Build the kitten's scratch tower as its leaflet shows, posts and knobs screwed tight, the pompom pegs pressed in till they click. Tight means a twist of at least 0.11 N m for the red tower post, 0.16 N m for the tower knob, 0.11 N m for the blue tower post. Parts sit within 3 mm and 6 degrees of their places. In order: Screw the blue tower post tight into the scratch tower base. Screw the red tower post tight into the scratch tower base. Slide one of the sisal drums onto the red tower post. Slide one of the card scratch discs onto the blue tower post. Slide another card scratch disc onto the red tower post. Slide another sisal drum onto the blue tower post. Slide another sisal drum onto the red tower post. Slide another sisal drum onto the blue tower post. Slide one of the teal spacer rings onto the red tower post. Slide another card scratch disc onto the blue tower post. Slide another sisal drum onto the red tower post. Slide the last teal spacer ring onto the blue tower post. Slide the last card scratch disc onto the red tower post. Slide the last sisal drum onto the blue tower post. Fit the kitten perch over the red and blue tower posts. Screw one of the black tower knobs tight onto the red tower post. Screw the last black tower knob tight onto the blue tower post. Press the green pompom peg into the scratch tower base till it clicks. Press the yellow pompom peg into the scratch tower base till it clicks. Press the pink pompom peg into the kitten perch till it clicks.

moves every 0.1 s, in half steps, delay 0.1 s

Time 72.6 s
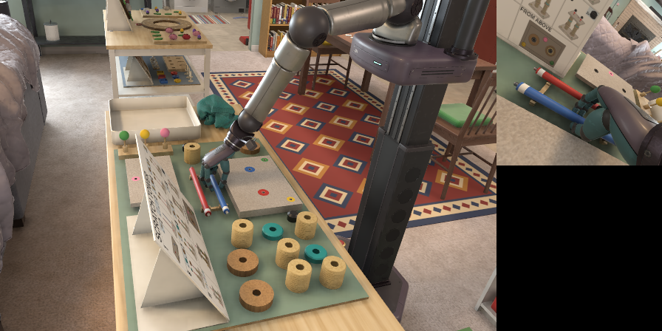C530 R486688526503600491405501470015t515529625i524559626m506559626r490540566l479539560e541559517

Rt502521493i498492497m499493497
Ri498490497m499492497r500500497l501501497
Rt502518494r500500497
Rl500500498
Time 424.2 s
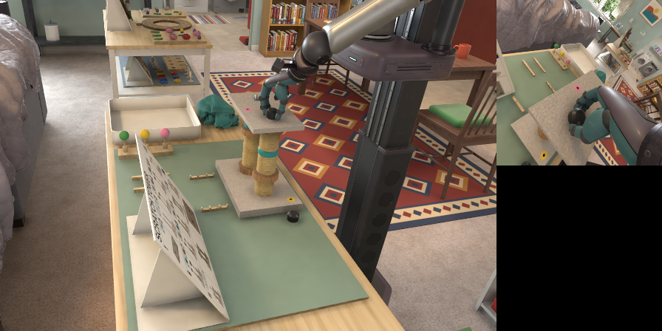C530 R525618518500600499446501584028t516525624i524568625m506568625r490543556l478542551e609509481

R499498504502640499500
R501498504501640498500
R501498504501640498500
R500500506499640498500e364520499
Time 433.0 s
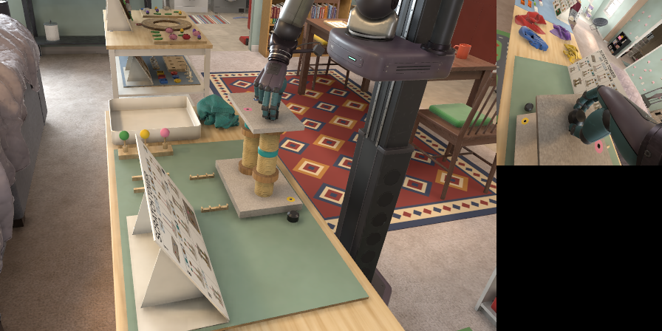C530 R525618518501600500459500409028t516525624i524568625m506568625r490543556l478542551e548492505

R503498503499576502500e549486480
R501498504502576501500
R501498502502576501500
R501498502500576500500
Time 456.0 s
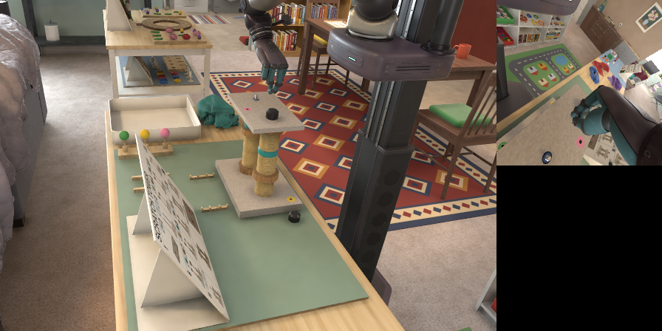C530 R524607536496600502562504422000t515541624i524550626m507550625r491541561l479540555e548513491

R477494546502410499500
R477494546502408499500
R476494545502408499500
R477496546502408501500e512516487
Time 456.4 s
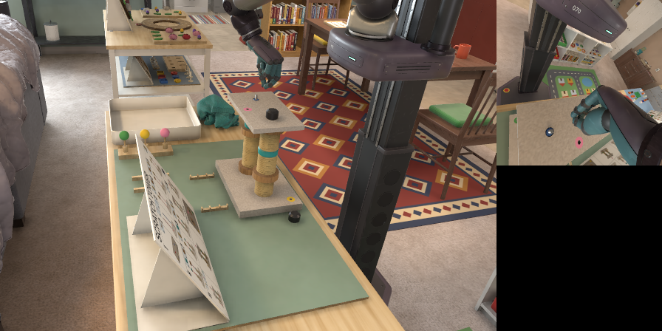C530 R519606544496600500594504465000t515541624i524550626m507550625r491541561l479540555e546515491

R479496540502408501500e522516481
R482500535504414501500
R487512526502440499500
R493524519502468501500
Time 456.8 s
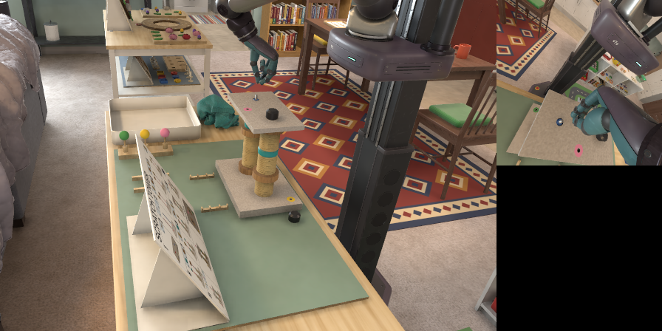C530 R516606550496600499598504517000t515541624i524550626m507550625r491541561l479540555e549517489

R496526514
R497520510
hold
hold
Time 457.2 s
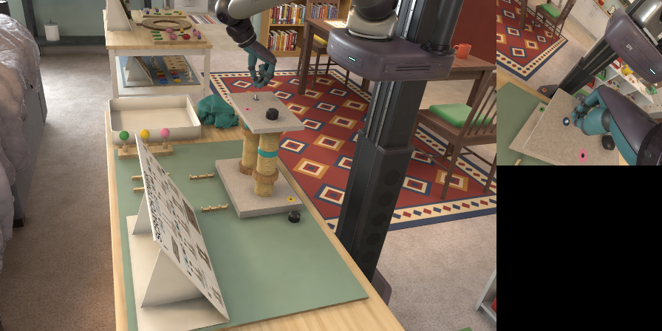C530 R515610552496600499597504526000t515541624i524550626m507550625r491541561l479540555e548519488

hold
R501500502
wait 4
R503500505
hold
hold
hold
R505480497500504500500m500499499
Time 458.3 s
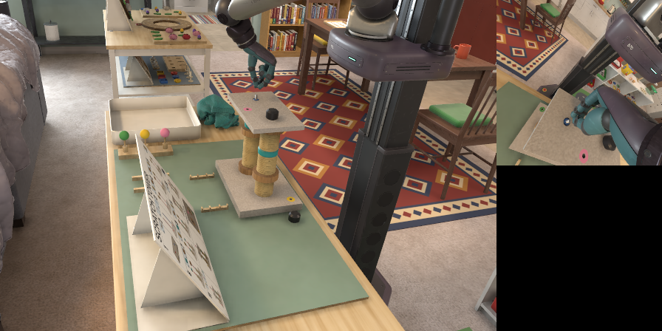C530 R515610552496600499597504525000t515541624i524550626m507550625r491541561l479540555e548520488

R509462490500512500500t500497500i501505500m500506500r499500501l500500501
R513464481500536500500t500485501i501517501m500516501r500500502l500499503
R519480476498560499500t500477500i502527501m500525501r500500502l500499504
R520496470498578499500t500479500i501523500m500521500r500500502l500499504e479496515
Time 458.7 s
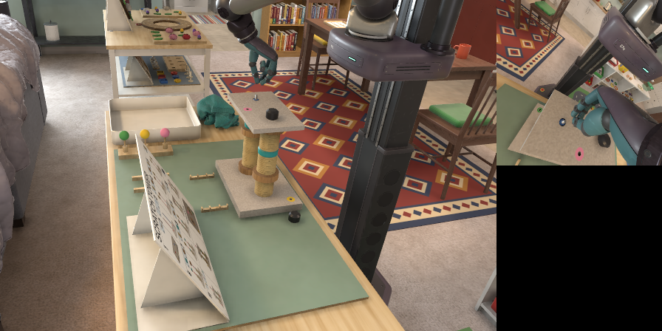C530 R516606550496600500598504518003t515537624i524555626m507556625r490541562l479540556e550517488

R524502465496586499500i499513499r500500502l500500502e482496512
R525504461498586501500r500500502l500500501
R525504459498586501500r500500502
R525504459498586501500
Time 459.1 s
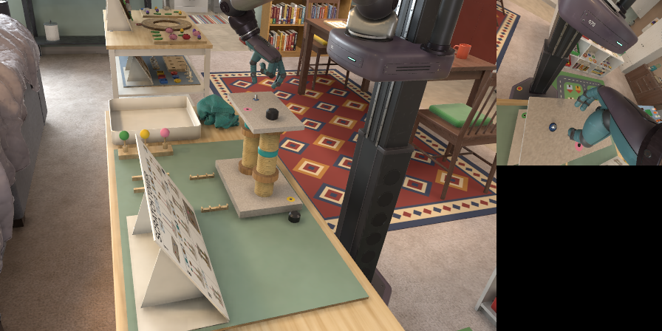C530 R519606544496600501596504471045t515517624i524577626m507577625r490541564l478539559e547516490

R527504460496588501500e505482505
R527502460496588501500e512482501
R527502460496586501500e519480497
R525502459496586501500e526476495
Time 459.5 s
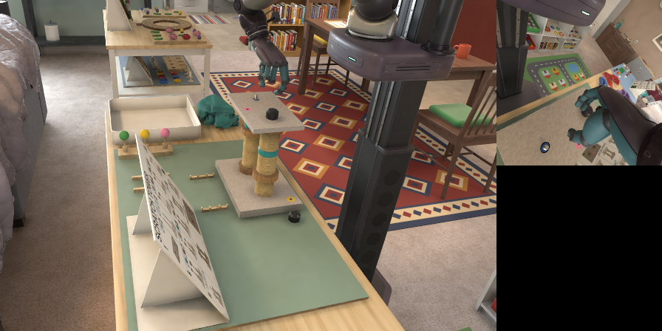C530 R524607537496600502568504427046t515516624i524577626m507577625r490540566l478539559e548513491

R525504461498586501500e535472493
R525504461498586501500e546470490
R527504462498586499500e557468486
R527502460498586501500e572468486
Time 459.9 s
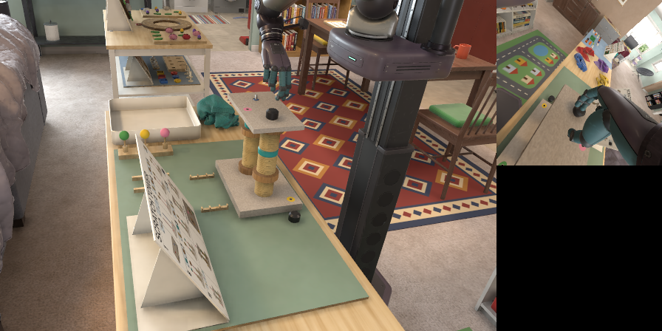C530 R528607529497600503523503403046t515516624i524577626m507577625r490540566l478539559e554508489

R527502462498586501500e583464485
R527502460498586501500e601460488
R525504459498586501500e617458490
R525504459498586501500e635456497
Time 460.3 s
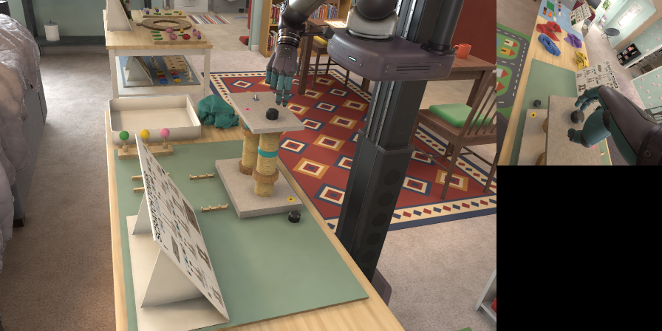C530 R532608522498600503472502404046t515516624i524577626m507577625r490540566l478539559e567502487

R525504461498586501500e649454507
R527502462498586501500e660454522
R527502462498586501500e664454538
R525502459499586502500e656458550
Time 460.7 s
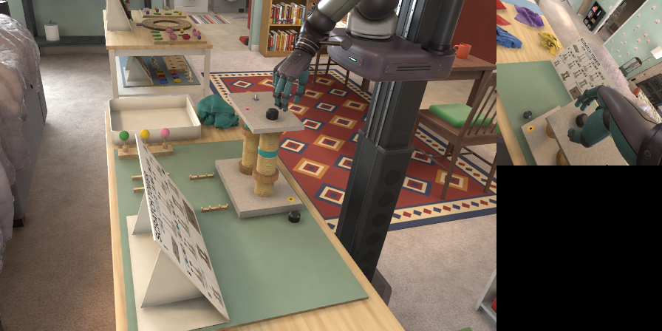C530 R536609515499600502428501430046t515516624i524577626m507577625r490540566l478539559e591494487

R525504459499586502500e643468555
R525504459499586502500
R526506457498586501500
R525508459498586501500
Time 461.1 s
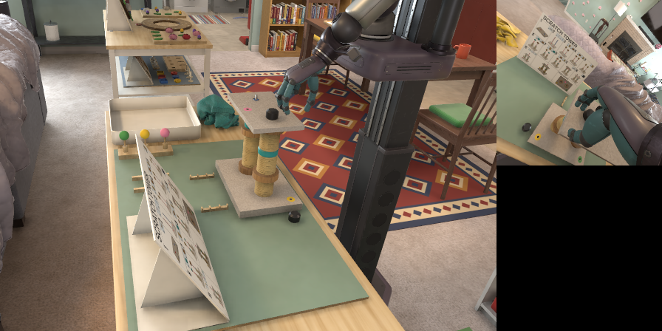C530 R540610508500600502403500475046t515516624i524577626m507577625r490540566l478539559e614488496

R525510461498586499500
R521514466500586500500
R519522468500582500500
R516550469500562500500
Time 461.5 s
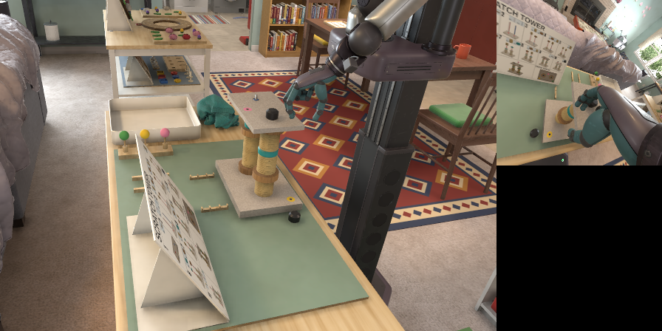C530 R544611501500600500403500526046t515516624i524577626m507577625r490540566l478539559e627491499

R516582471500540500500
R511612482
R506626491
R502634501
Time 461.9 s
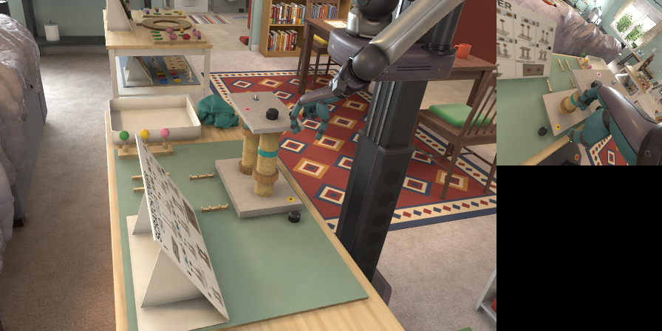C530 R547623496499600500415499553046t515516624i524577626m507577625r490540566l478539559e630505491

R499636504
R499638504
R499636502
R499636502
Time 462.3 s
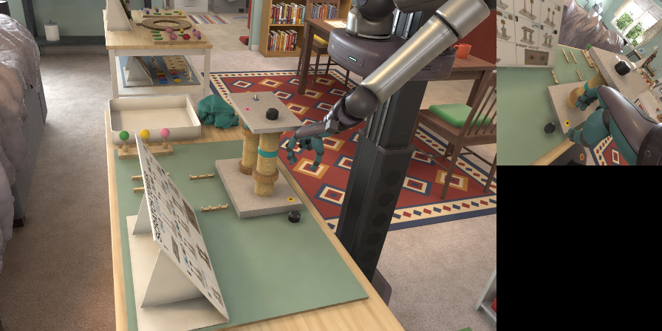C530 R547647495499600500416499554046t515516624i524577626m507577625r490540566l478539559e626525481

R499630502
R501606504
R501576502
R501544502
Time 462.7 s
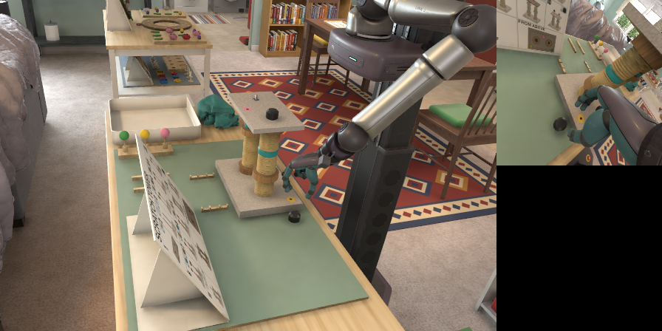C530 R547669496499600500416499554046t515516624i524577626m507577625r490540566l478539559e624547478

R499524502
R499512502
hold
hold
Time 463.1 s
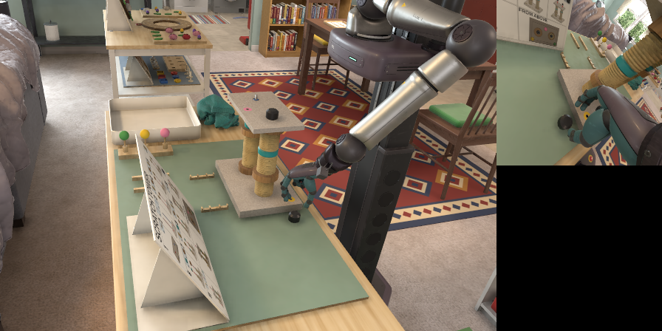C530 R547676496500600500416499554046t515516624i524577626m507577625r490540566l478539559e624552478

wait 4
R498498499
hold
hold
R499500502
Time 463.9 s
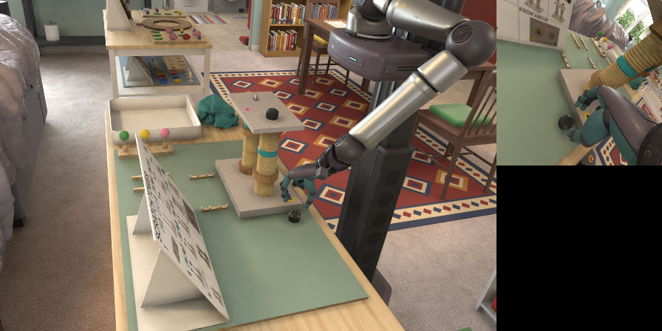C530 R547676495500600500415500553046t515516624i524577626m507577625r490540566l478539559e624553478

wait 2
R501520504
R501538504
R500556506e487548503
R498558506498502499500t500505500i500495500m500496500e488552505
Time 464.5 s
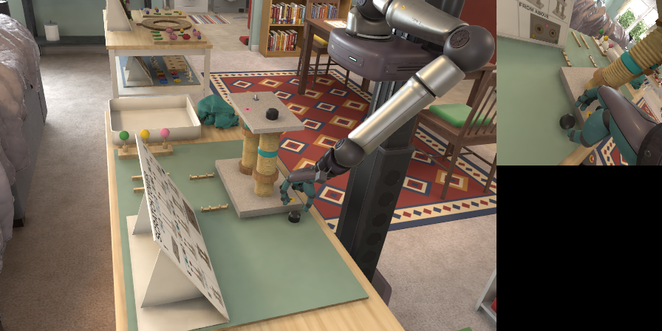C530 R547680496500600500415499553046t515516624i524577626m507577625r490540566l478539559e623555479

R499554504e488548505
R499546504t500505500i500494500m500496500
R503532505501500498500t500504500i500494500m499498502
Rt500504500i500494500m499500503
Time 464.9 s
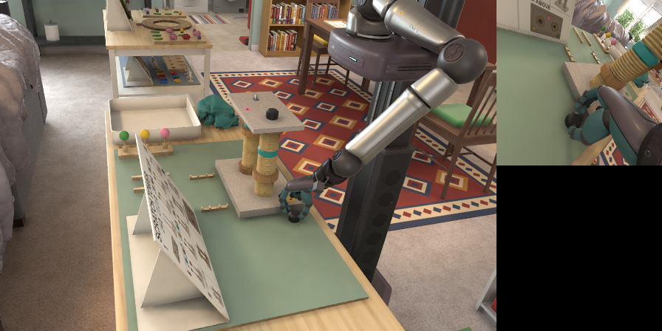C530 R547686496498600501416498554034t515521624i524572626m507568622r490540566l478539559e622562480

Rt500498500i500494500m499501503
R505528503i500494500m499500503
R505528503i500499500
hold
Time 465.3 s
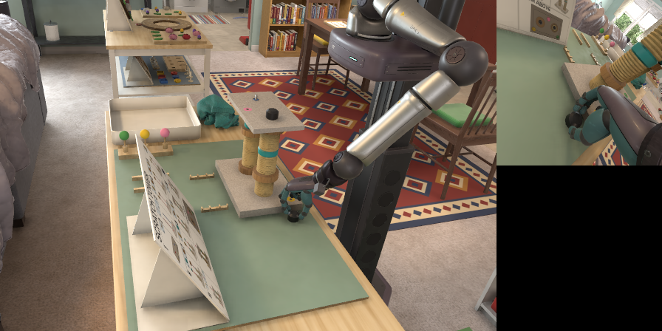C530 R546686496497600502416496554031t515520624i524565626m507567623r490540566l478539559e624564481

Rm499500502
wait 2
Rt500504500i500497500m500503502
Rt501509499i499495499m500501502r500500498l501500499
R505520503t501514498i499493498m499499501r500500497l501500497
R505494503t501508499i499496499m499500502
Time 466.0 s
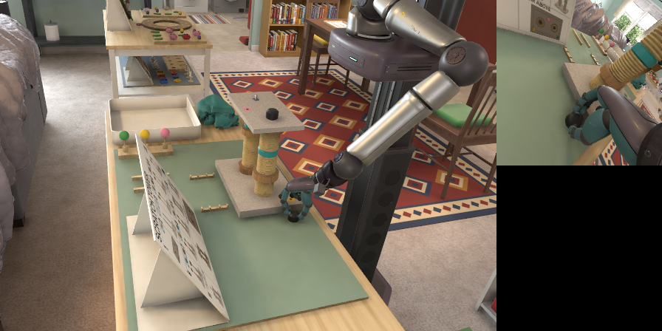C530 R546686496497600503416496554029t515522624i524565626m507567623r490541565l479539559e624564481

R505460503r500500497
R503416505i500496499m499498500r500500497l500501498
R499378502t500504499i500496499m500497499r500501498
R501362502t500504499i500496499m500497499r499501498l500501498
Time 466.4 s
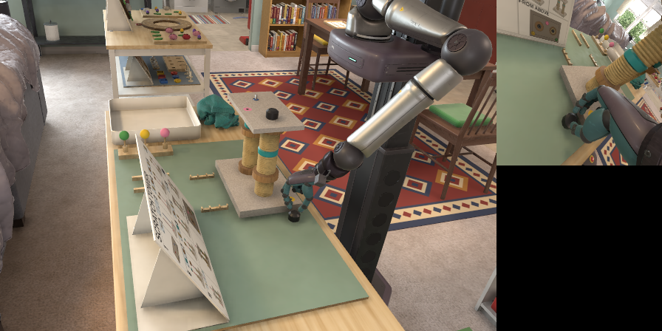C530 R547678496500600501416499554019t516529623i523560625m506567624r490540561l479540556e623557479

R501362502t499501501i500498501m500498501r500500505l500499504
R501362502m500498502l500499505
R499362504t499500501i500498501
R499360502t500503500i500496500m500496500
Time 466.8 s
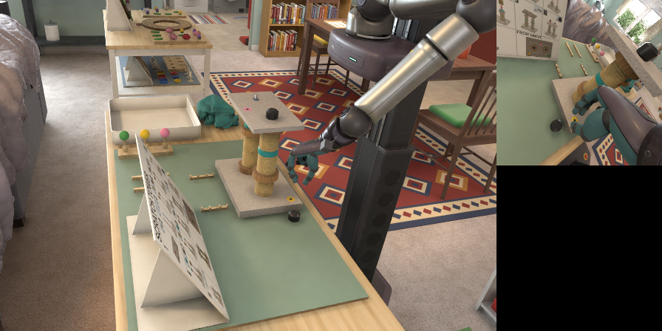C530 R547654496500600500416500554015t515531624i523558625m506564625r490540565l479539559e623534478

R499360502t500504500i500495500m500495500
R501360502i500495500m500495500
R500364506500498500500t500503500i500495500m500495500
R493374517502490501500t500503501i500497500m500495500
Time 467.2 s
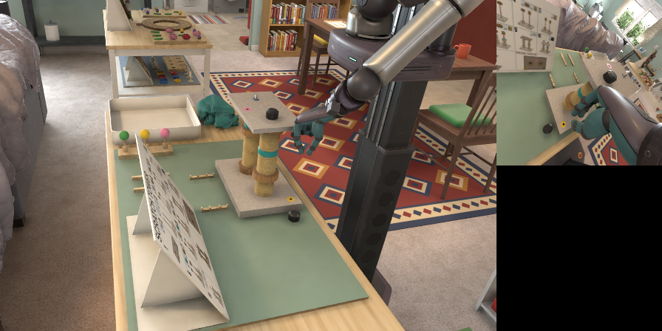C530 R547630496500600500416501554006t515534624i523553626m506559625r490541566l479539560e626512485

R487394526502476501500t500503501m500495500
R483426533502450501500t500504500m500495500
R481454534502428501500t500506500m500495500
R480474538502412501500t500505498i500498499m500499499
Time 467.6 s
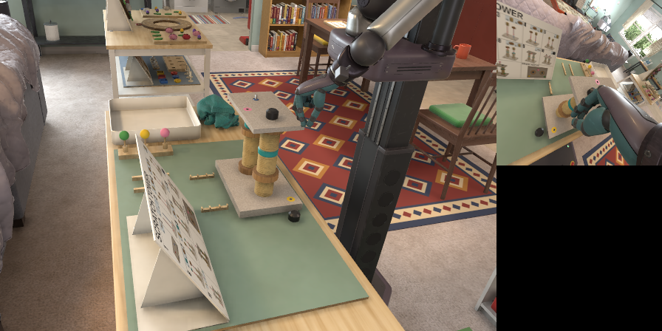C530 R545614500501600500407501538000t515538625i523550626m506553626r490541566l479539560e628495496

R477484539502408501500t501509497i499496498m500497498r500500498l500500498
R476490543502406501500t501513495i498494497m500495497r500500497l501500497e425484480
R476494545502408501500t501508498i499497499m500497499e406502463
R477494546502408501500t500503500i500498500m500499500r499500497l501501497e389520452
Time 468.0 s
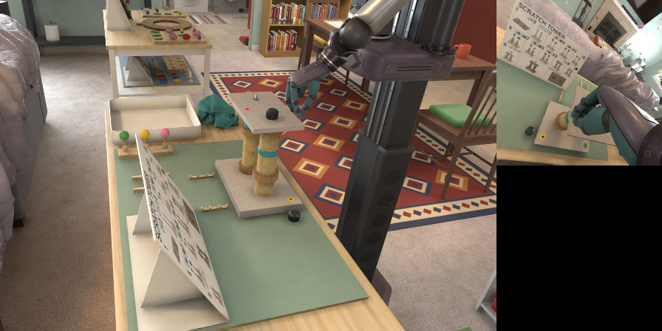C530 R541611506500600502401500484000t515543624i523550625m506551624r491541563l479539558e619488498

R477494548501408498500r499500497l500500498e364534445
R475494547501406498500l500500498
R474496549501406498500i499498499r500501499l500500499
R474496549501406498500r500501500e333556474
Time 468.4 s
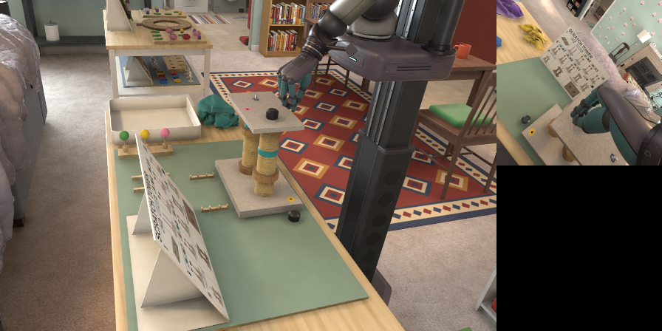C530 R537610514499600503424501435000t515542625i524550626m506551625r490540560l479539555e598492489

R474496551501408498500r500501501l500500501e342556489
R474494551501408498500r500500501e359554502
R474494551501408498500t501504498e375548510
R474494551502406499500l501500500e394546515
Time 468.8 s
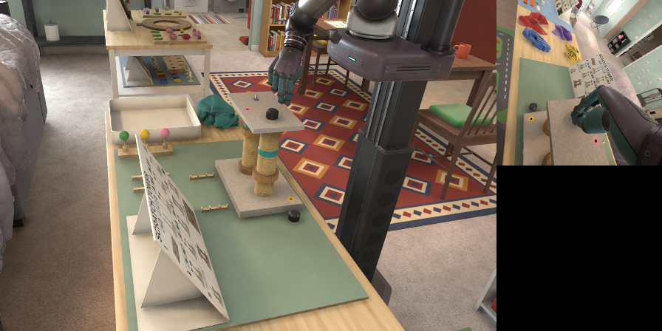C530 R532609521497600503470502405000t515542625i524551626m506551625r490541561l478540556e571501486

R473496553502406499500r500500499e411542516
R472496550502406499500e428540514
R472496550502406499500e440538515
R472494551502406499500l500501499e454534510
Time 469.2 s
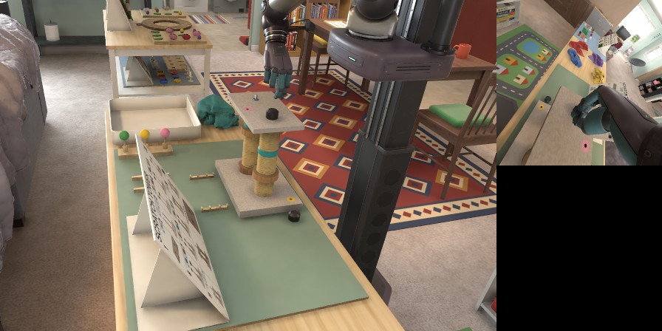C530 R528608529496600503525503403000t515542624i524551626m506551625r490541561l479540555e555508489

R474494549502408499500e465532505
R476494550502408499500e475530502
R474494549502408499500e484526498
R474494549502408499500e491524495
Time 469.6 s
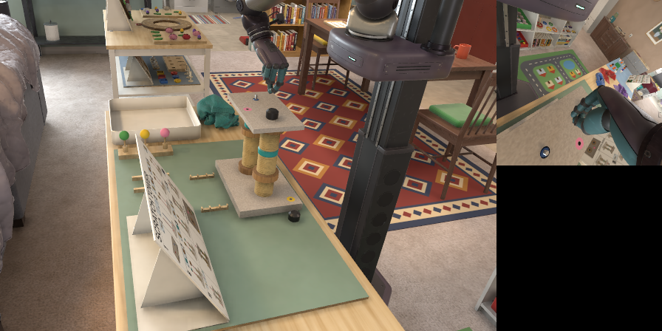C530 R523607538496600502572504431000t515542624i524551626m506551625r490541560l479541555e548514490

R474494549502408501500
R474496549502408501500
R476494545502406501500
R478496542504406499500e524514480
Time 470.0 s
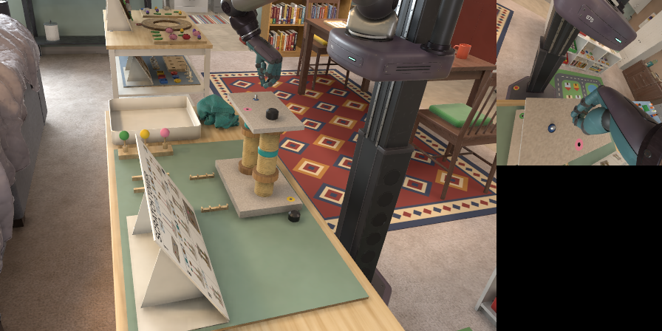C530 R519606546495600500598505479000t515542624i524551626m506551625r490541560l479541555e547517490

R482500535504416499500e529516477
R487514526502444501500
R493524519502472501500
R496526514
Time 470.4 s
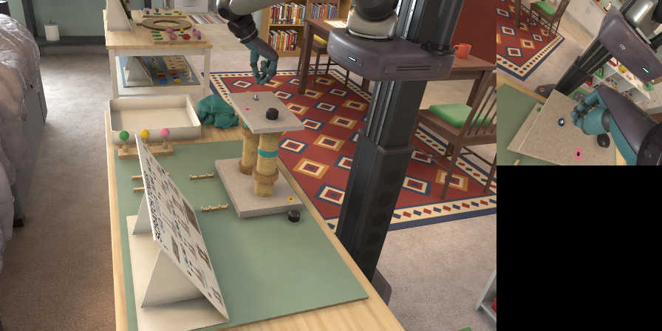C530 R516607551496600499597504524000t515542624i524551626m506551625r490541560l479541555e550519487

R497518510
hold
R501504502
hold
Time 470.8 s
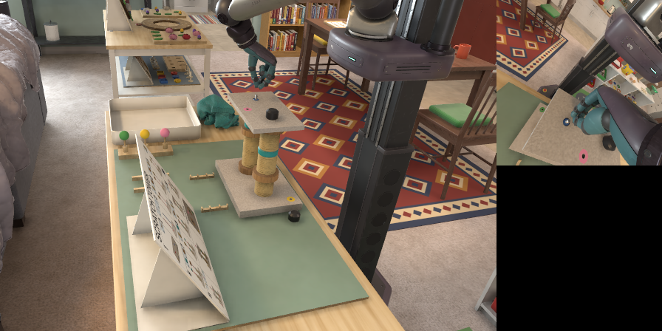C530 R515610552496600500597504525000t515542624i524551626m506551625r490541560l479541555e549522487

hold
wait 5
R507478498498504499500t500502499i500499499
R510462492498510499500t500494501i501507501m500507501r500500502l500500501
R515462483498534501500t500482501i501519501m500519501l500500502
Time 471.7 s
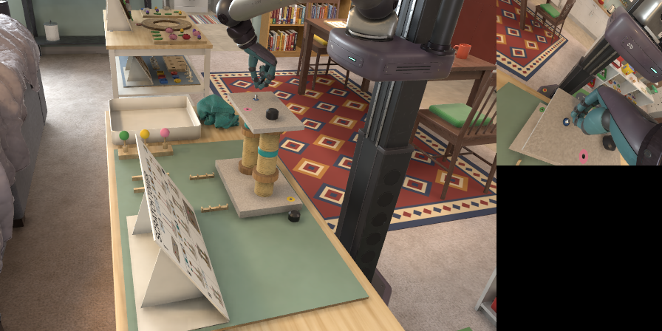C530 R515610552496600500597504525000t515542624i524551625m506551625r490541560l479541555e549521487

R516480477499560502500t500475501i501522501m500524501
R520496472499578502500t500480500i500520500m500519500r500500502l500500502e479496515
R521502466498586499500i499511499r500500502e480498513
R525504461496586499500r500500502l500500502e487494511
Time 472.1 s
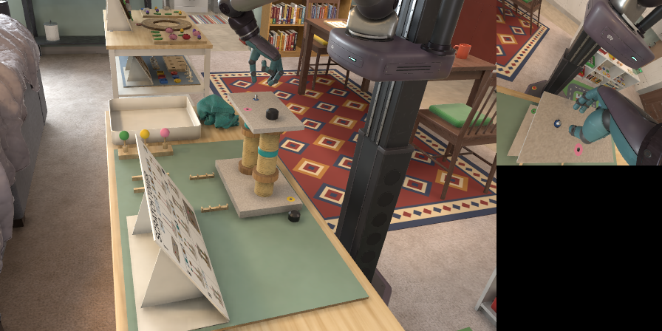C530 R518605548495600501600505496038t515520625i525572626m506574626r490541563l478540557e549517488

R527504460496586501500r500500502e494488509
R527504462496586501500e501484504
R525504461498586501500r500499501l501499501
R525504461498586501500r500499501
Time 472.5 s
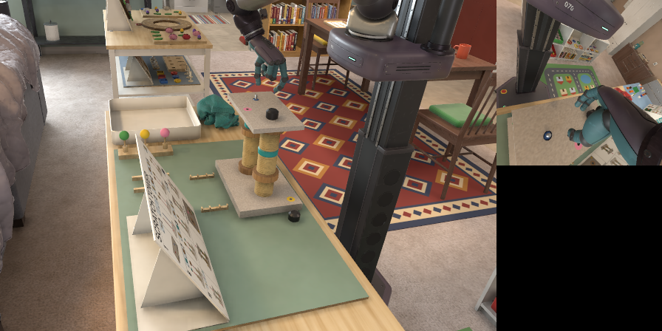C530 R522606541495600502585505448046t515516625i524577625m506577626r490541565l478540559e548516490

R525504461498586501500
R527502462496586501500e526474495
R527502462496586501500e536474491
R525502461498586501500e547474488
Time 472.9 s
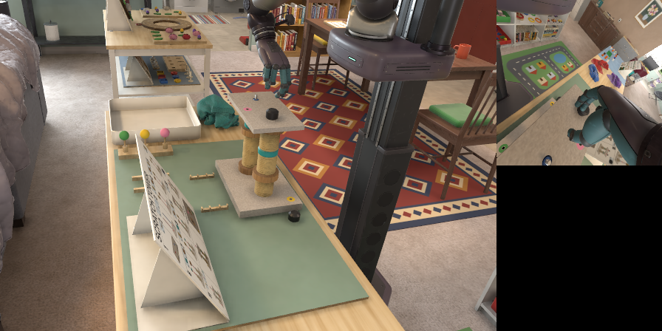C530 R526607533496600503548505412046t515516625i524577625m506577626r490540566l479539559e551512489

R525504459498586501500e557468486
R525504461498586501500e571466484
R527504462498586501500e585464485
R527502462498586501500e601462486
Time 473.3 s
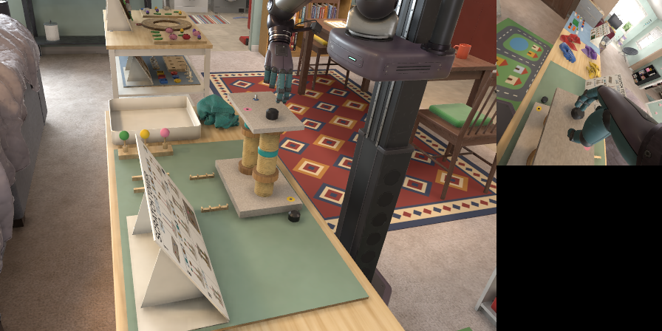C530 R530608526497600504498504400046t515516625i524577625m506577626r490540566l479539559e560507487

R527502462498586501500e621458489
R525502461497586503500e637454497
R525504461497586503500e654452506
R527502462498586501500e664450523
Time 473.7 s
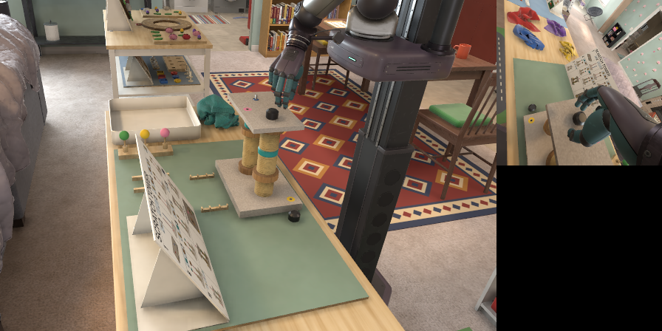C530 R534609519499600504449503414046t515516625i524577625m506577626r490540566l479539559e579500485

R527502462498586501500
R527504462499588502500
R525504461499588502500
R525504459499586502500
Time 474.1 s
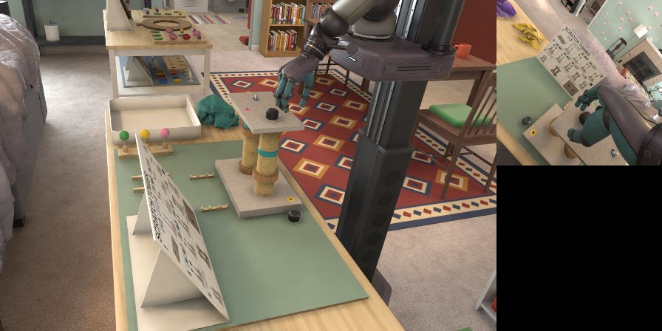C530 R538609512500600503413501450046t515516625i524577625m506577626r490540566l479539559e605492490

R526504457498586501500
R525508459499586502500
R525512461499586502500
R521516466500586500500e541530494
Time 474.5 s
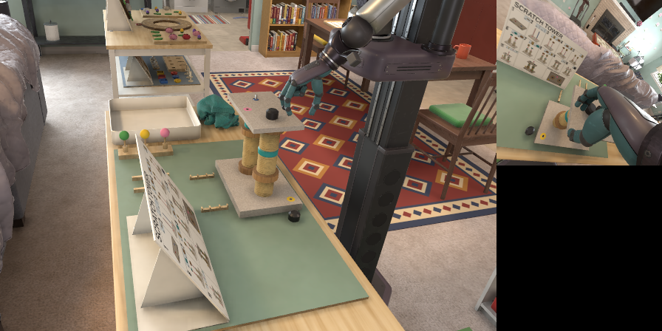C530 R542610505500600501400500500046t515516625i524577625m506577626r490540566l479539559e622488499

R518522470498582499500e518536478
R516548471498562499500e503554459
R515580473500540500500e497578443
R511612480
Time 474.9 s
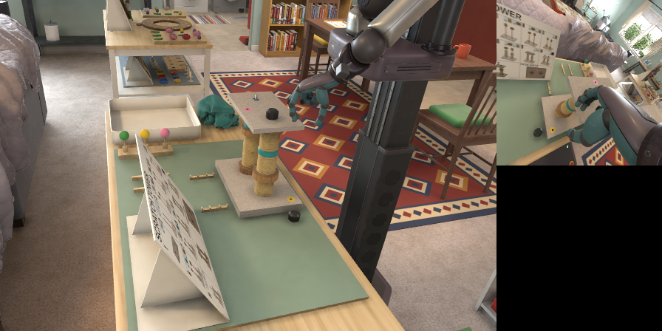C530 R546614499500600500411500547046t515516625i524577625m506577626r490540566l479539559e627494496

R506628491500508500500
R500634500
R499636504
R498638506
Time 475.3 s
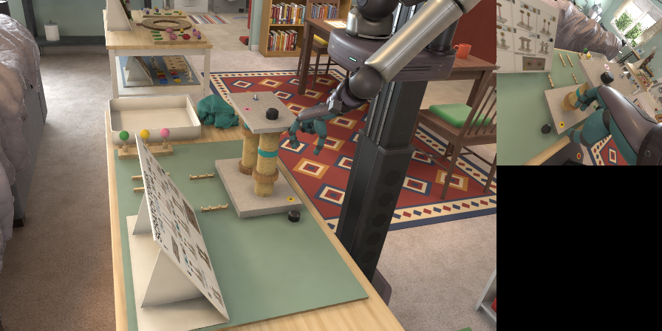C530 R548635496500600501416499554045t515516625i524577625m507576626r490540566l479539559e626513485

R499638502
R499636502
R501630502
R501604502
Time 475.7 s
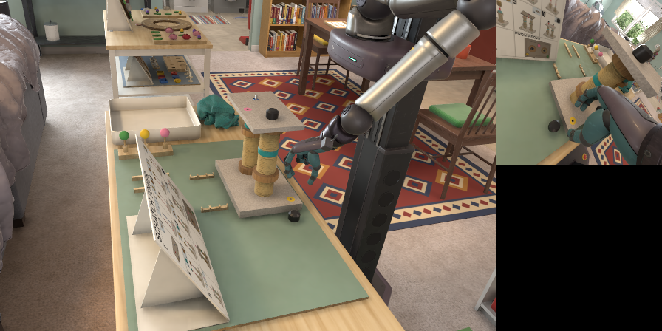C530 R547659496500600501416500554046t515516625i524577625m506577626r490540566l479539559e623535478

R501576502
R499544502
R499526502
R499512502
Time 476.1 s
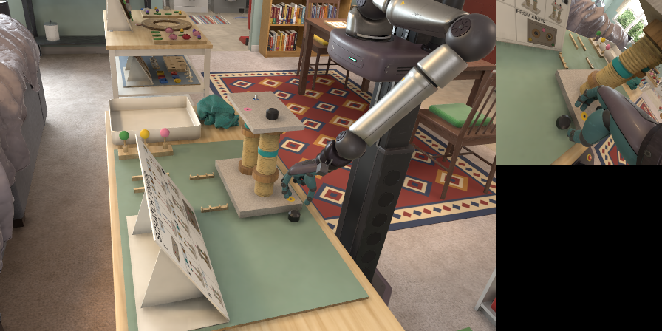C530 R548674497500600501416500554046t515516625i524577625m506577626r490540566l479539559e622550477

hold
hold
hold
hold
R499518502
